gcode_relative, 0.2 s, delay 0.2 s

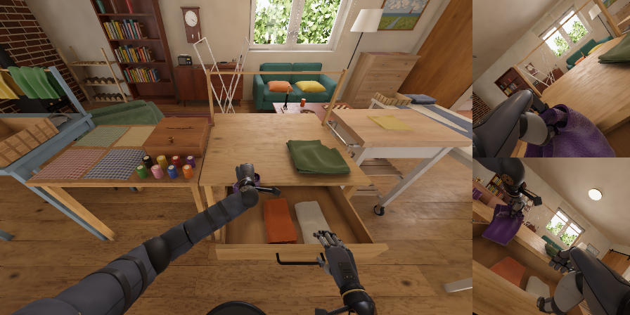R 336 -284 846, 63 0 -77, 77 0 63, 62, tips 15 8 124, 21 85 125, 4 85 125, -13 86 122, -28 88 109. L 632 -54 886, 53 0 -85, -85 0 -53, 6, tips 15 -32 125, 21 -52 126, 4 -54 125, -12 -48 122, -28 -50 109. Base. Head 0 41. Camera 134 0 1437, 75 0 -66, 0 -100 0

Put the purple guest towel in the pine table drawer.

T1 G91 G1 X-0.2 Y0.0 Z-0.4 A0.0 B-0.2 C0.0 S61.7
T2 G91 G1 X2.7 Y0.5 Z-7.7 A-0.1 B0.4 C0.0 S0.0
